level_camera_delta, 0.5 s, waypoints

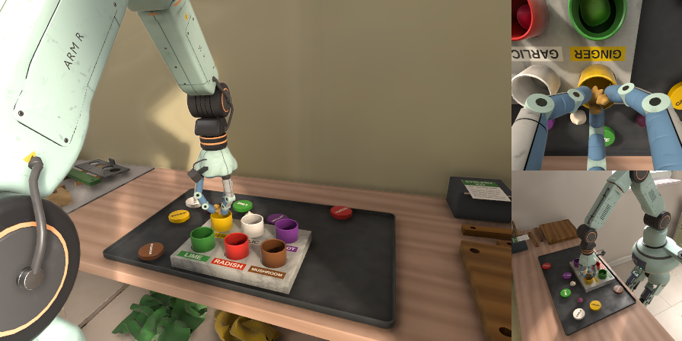R -102 344 683, 0 100 0, -61 0 79, 17, tips 0 -15 147, 16 9 146, -14 8 147. Base. Camera 1267, -2 35 94, 100 5 0

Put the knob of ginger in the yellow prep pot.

R499504500500500500486t500500500i500500500m501499500 B500500500
